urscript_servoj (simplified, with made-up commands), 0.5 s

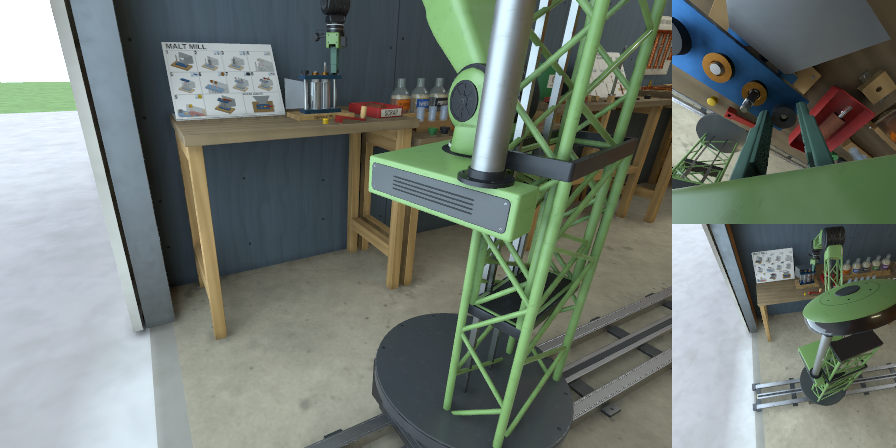R joints 17 37 92 0 51 -57, 863 -245 963, 0 0 -100, 65 -76 0, 32. Torso joints 560. Base. Camera -367 773 1018, 70 -59 -40, -64 -77 1
servoj([0.2965, 0.6526, 1.6063, 0.0022, 0.8871, -0.9989])
rq_move(176)
set_torso([0.560])
set_base([0.000, 0.000, 0.0000])

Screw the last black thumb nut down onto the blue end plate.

servoj([0.2965, 0.6528, 1.6061, 0.0023, 0.8871, -1.0024])
rq_move(255)
set_base([0.000, 0.000, 0.0001])
